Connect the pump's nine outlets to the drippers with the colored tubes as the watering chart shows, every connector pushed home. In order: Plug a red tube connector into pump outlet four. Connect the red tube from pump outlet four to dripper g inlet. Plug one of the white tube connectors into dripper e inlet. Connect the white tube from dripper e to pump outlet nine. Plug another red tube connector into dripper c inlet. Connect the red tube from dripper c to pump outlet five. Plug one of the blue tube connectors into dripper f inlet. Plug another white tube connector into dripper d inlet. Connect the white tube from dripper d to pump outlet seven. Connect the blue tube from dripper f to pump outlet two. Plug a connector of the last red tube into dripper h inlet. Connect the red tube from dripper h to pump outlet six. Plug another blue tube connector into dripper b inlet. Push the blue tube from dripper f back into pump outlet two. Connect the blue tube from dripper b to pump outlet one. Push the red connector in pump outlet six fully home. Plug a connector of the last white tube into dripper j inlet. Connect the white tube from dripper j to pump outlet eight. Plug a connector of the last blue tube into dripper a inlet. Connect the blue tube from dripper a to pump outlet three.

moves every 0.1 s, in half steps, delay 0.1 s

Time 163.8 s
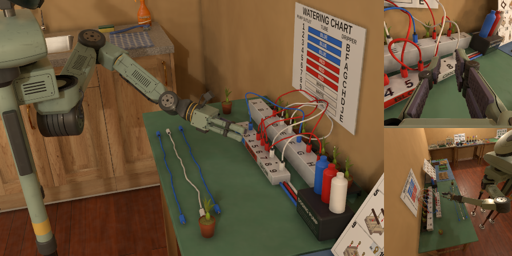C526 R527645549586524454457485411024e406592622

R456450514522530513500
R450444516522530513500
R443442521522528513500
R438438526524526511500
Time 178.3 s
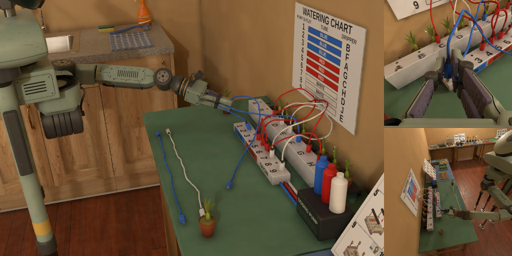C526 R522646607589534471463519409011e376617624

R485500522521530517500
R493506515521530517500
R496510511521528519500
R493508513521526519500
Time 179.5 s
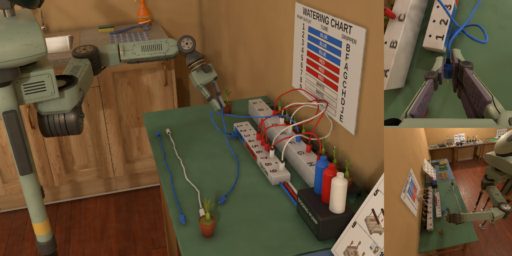C526 R514651617541580457412524460011e401604625

R488518508527520520500
R491518506529518520500
R493520505531516520500
R495520503531514519500
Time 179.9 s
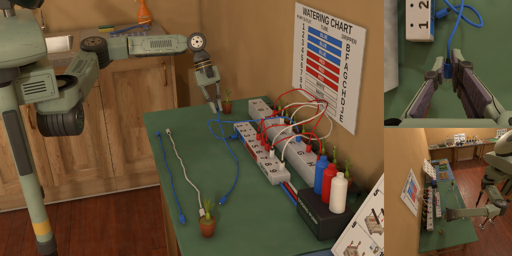C526 R512655618522593469404516478011e409597623

R498524502531514517500
R500526502532514515500
R502528500532514515500
R502532500528512514500e537500491
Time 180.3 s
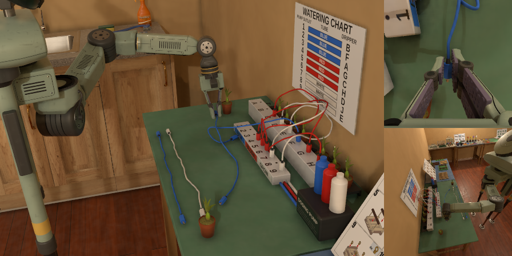C526 R511659619509599487401507490011e417590620

R502538500518508510500e525518499
R500538500
R500524500
hold
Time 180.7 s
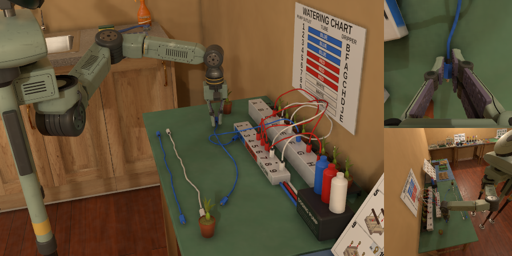C526 R512667619500600504400500498011e422592619

hold
hold
R500500500500500500514
R500500500500500500513
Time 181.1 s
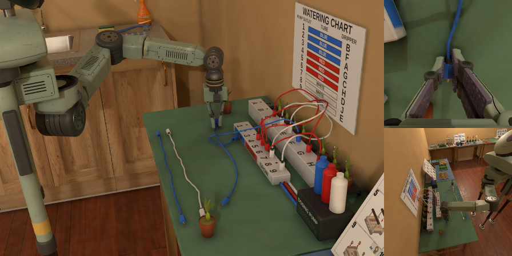C526 R512668619500600504400500498011e422593619

hold
hold
R500498500
R499484504
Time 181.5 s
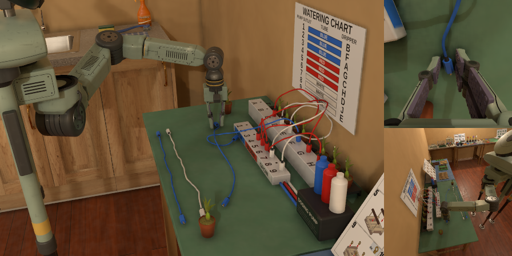C526 R512668619500600504400500498024e422593619

R500470508
R500458510
R500452512
R500448512e496494499
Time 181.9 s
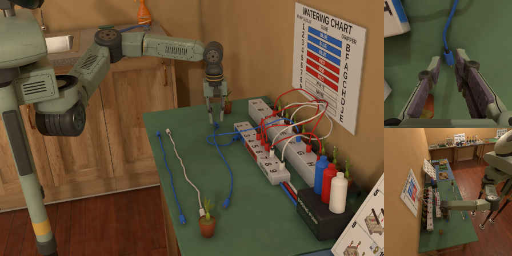C526 R512663620500600504400500498024e422590618

R500452512e497506504
R500472508e497508504
hold
R500500500
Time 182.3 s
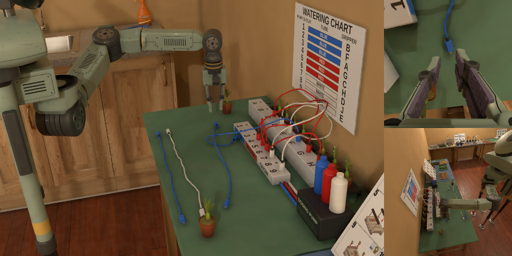C526 R511653623500600504400500498024e421590619

hold
R500504498500498500497
R502522490500486500500
R502540480500476500500
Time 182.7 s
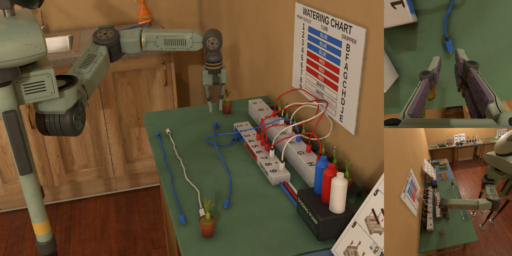C526 R512654622500600504400500496021e421590619

R501548476500472500500
R500546478500474500500
R500540488500482500500
R501538496
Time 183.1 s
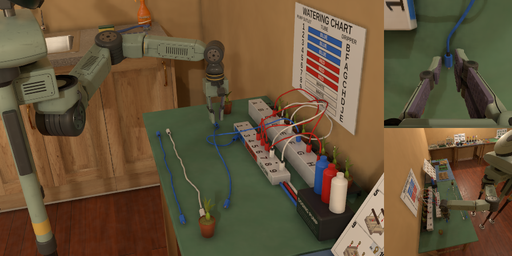C526 R512664618499600504403500477021e422593619

R500530500
R500524500
R500514500
hold
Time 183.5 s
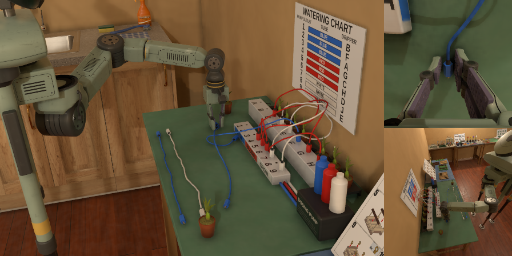C526 R512670618499600504403500476021e423596620

R500506500500500500479
hold
hold
hold
hold
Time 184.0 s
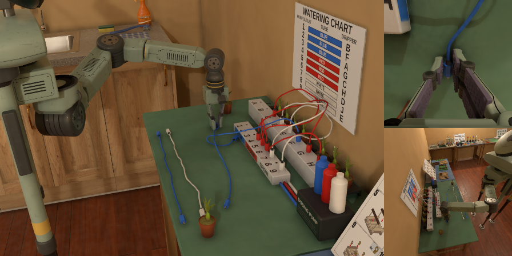C526 R511670618499600503403500476014e423596620

hold
hold
hold
hold
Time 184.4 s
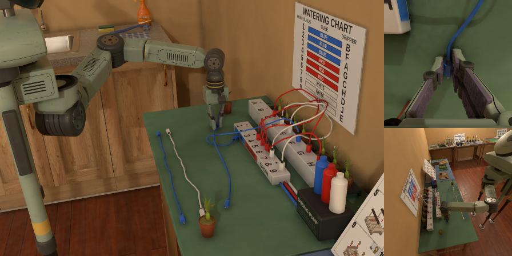C526 R511670618499600503403499476013e423596620

hold
R502488498487504493500
R499470496472506488500
R493458496466504487500
